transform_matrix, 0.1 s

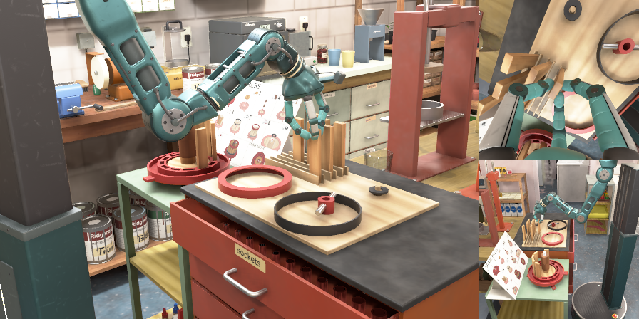R 502 -221 134, 13 -18 -98, -95 25 -17, 14, tips 0 -18 153, 11 7 151, -12 7 151. Base. Camera -541 -871 481, 73 61 -32, 63 -77 -4
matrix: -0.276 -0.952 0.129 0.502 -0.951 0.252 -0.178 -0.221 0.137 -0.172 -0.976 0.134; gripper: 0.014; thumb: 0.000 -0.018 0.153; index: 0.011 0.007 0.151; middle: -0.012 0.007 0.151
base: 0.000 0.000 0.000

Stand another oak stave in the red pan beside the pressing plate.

matrix: -0.276 -0.952 0.129 0.502 -0.951 0.252 -0.178 -0.221 0.137 -0.172 -0.976 0.143; gripper: 0.000; thumb: 0.000 -0.004 0.146; index: -0.001 -0.001 0.144; middle: -0.001 0.000 0.144
